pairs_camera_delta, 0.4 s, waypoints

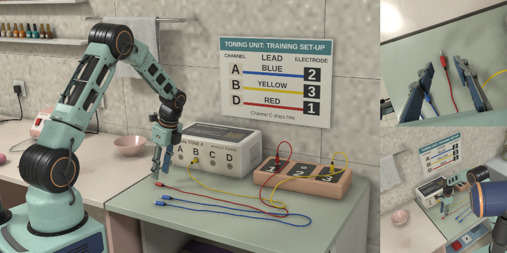R -103 152 1678, -17 88 45, 56 -29 77, 48. Camera 728, -6 -95 -31

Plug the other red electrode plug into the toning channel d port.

position x=+0 y=+2 z=+1 rotation rx=+0.4 ry=-0.4 rz=+0.0
